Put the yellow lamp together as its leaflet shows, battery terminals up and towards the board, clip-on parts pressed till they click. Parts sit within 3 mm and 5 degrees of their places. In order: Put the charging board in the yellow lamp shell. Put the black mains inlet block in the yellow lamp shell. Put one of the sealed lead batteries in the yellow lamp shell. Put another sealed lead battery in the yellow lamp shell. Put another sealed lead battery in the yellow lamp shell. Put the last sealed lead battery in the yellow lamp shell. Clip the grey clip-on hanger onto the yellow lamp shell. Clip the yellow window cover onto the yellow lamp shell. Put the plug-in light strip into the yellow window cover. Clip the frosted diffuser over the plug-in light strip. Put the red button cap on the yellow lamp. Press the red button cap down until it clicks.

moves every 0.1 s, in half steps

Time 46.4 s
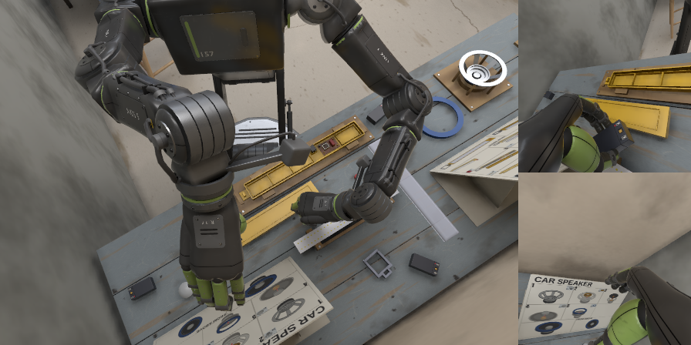C568 R480621267500600500501500400096t515488623i521606624m504606625r487607622l472604602e427607338 L514713310498600500597502474029t515476624i523432625m506432625r490457556l478458551e571676365

L487496571502538502500
L487500571502538502500
L487502571502538500500
L488502573500538500500
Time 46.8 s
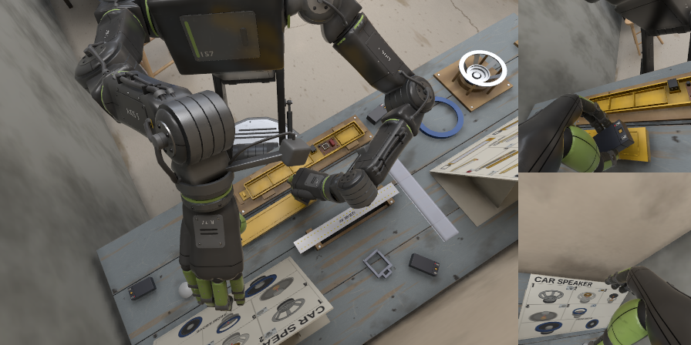C568 R480621267500600500501500400096t515488623i521606624m504606625r487607622l472604602e427607338 L511713325498600501585502448029t515476624i523432625m506432625r490457556l478458551e573677368

L488504573500538500500e509498510
L488508573502538500500
L487508571502538500500
L487512569502536500500
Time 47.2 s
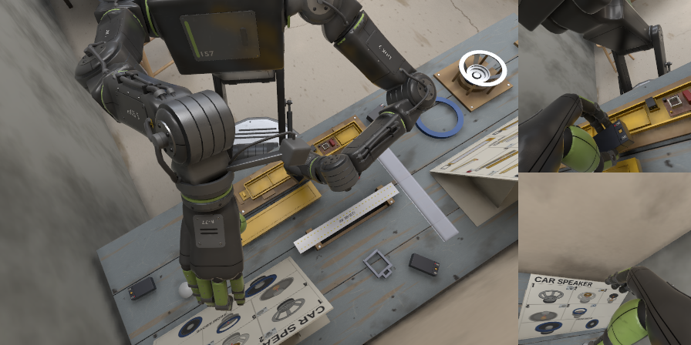C568 R480621267500600500501500400096t515488623i521606624m504606625r487607622l472604602e427607338 L509715341498600502567502426029t515476624i523432625m506432625r490457556l478458551e574678371

L488514564500532500500
L490514556500528502500
L493512543502522500500
L494506528502512500500
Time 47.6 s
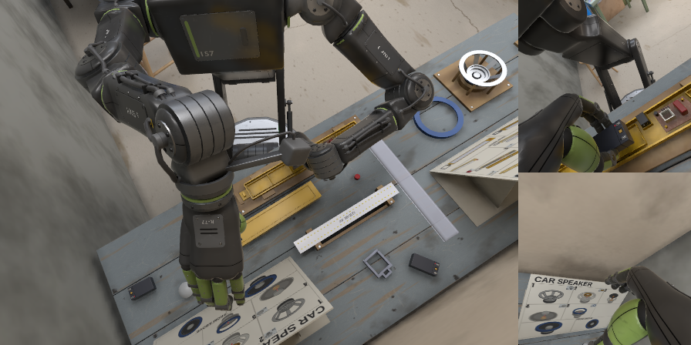C568 R480621267500600500501500400096t515488623i521606624m504606625r487607622l472604602e427607338 L508719351499600502552503415029t515476624i523432625m506432625r490457556l478458551e574680373

L495500513500504500500
hold
hold
L505498503495500497500
